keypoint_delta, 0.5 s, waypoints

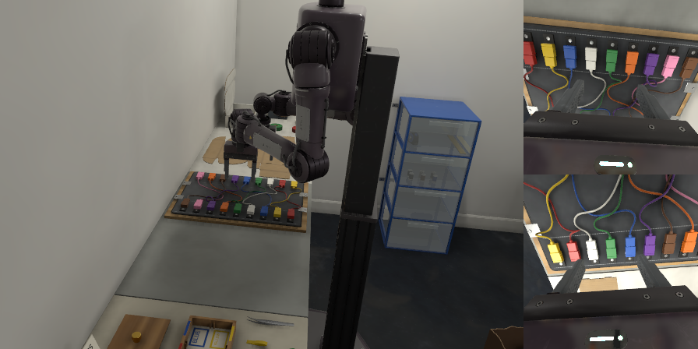R 32 707 1713, 0 100 0, -99 0 11, 80. L -35 706 1517, 0 100 1, -99 0 10, 80. Base. Camera 852, 2 42 91, 100 -6 0

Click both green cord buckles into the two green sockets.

done
